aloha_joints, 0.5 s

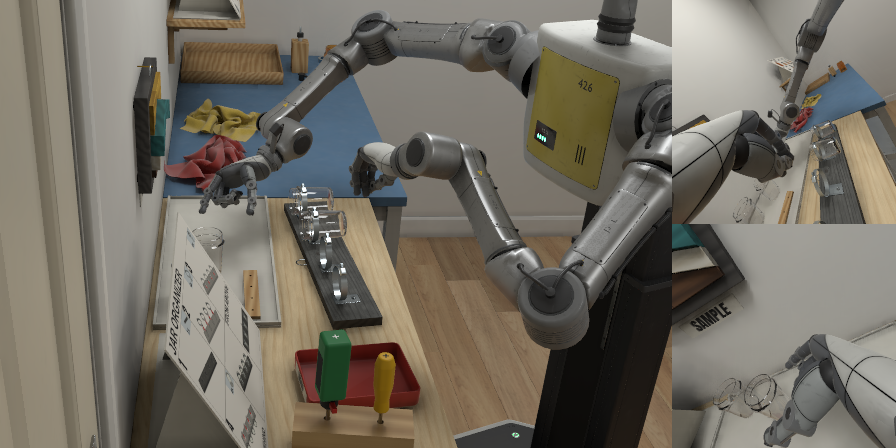R joints 36 79 -68 85 -99 -4 -96, 658 -417 133, 47 72 -50, 77 -62 -17, 62, tips 10 -2 134, 16 105 135, 7 47 80, -11 43 71. L joints 48 25 -59 128 44 -55 18, 451 -159 260, 7 -39 -92, -14 91 -40, 0, tips 20 -55 131, 24 -63 136, 6 -48 132, -11 -55 131. Torso joints 816. Camera 1207 1177 968, -41 -79 -46, -90 43 6
[0.844, 0.438, -1.025, 2.242, 0.763, -0.968, 0.321, 0.00, 0.020, -0.055, 0.131, 0.024, -0.063, 0.136, 0.006, -0.048, 0.132, -0.011, -0.055, 0.131, 0.627, 1.383, -1.181, 1.475, -1.734, -0.065, -1.667, 0.60, 0.010, -0.002, 0.134, 0.016, 0.105, 0.135, 0.007, 0.047, 0.080, -0.011, 0.043, 0.071, 0.816]

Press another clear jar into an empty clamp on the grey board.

[0.689, 0.614, -1.101, 2.132, 0.951, -0.625, -0.059, 0.00, 0.022, -0.075, 0.121, 0.021, -0.042, 0.128, 0.006, -0.047, 0.131, -0.011, -0.055, 0.131, 0.516, 1.246, -1.070, 1.342, -1.817, -0.295, -1.726, 0.60, 0.010, -0.003, 0.134, 0.016, 0.104, 0.135, 0.007, 0.047, 0.079, -0.011, 0.044, 0.071, 0.817]
